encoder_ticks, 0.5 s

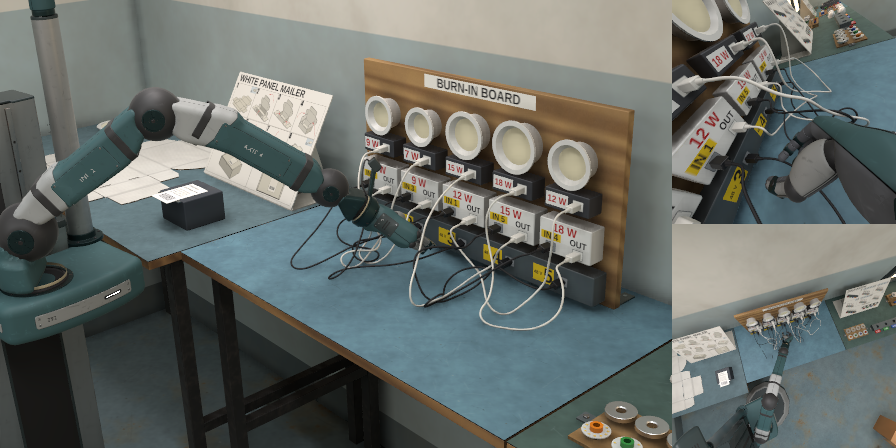R joints -50 46 79 5 88, 529 613 76, -7 85 -53, 92 -14 -36, 15, tips 15 26 124, 15 68 125, 7 43 74. Torso joints 473. Base. Camera 1605 -694 802, -66 65 -38, 72 70 -5
1479,2570,2945,2101,3044,15,15,26,124,15,68,125,7,43,74,473,0,0,2048

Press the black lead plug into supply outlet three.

1494,2374,3068,2179,3042,14,15,25,124,15,68,125,6,43,74,473,0,0,2048
